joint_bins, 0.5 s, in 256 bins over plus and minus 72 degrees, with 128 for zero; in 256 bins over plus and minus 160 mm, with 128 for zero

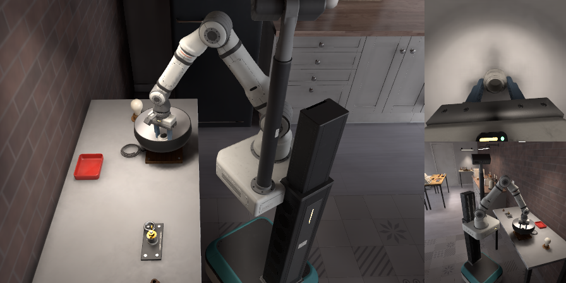R joints -43 32 118 -1 30 103, 399 311 84, 0 0 -100, 87 50 0, 49. Torso joints 568. Base. Camera -765 840 1191, 62 -42 -67, -54 -84 2

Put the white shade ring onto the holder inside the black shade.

128 128 128 129 128 221 92 128 128 128 128
